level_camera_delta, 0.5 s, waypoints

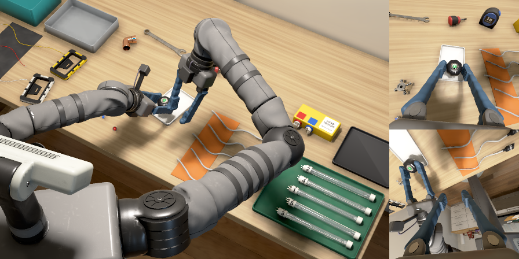R -36 1380 1064, -34 91 -26, 62 0 -78, 40. L -89 1505 1192, 50 71 50, 71 0 -70, 42. Camera 1564, 0 81 59, 100 0 0

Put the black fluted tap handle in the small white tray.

R500500500500500500500 L508531513501494500491
